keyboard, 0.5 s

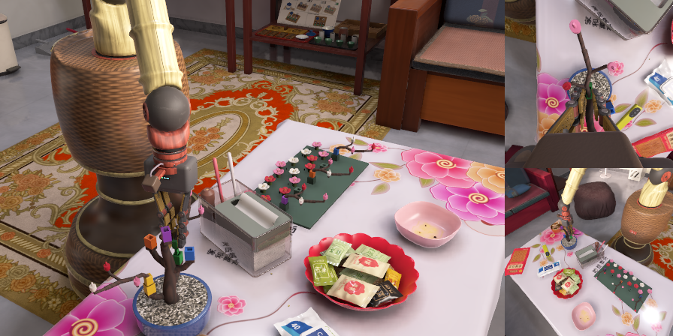R -163 676 858, -2 100 -8, 96 0 -27, 12. Base. Camera 855, -1 51 86, 100 1 0

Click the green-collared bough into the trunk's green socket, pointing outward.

> a1 f27 w3 x12
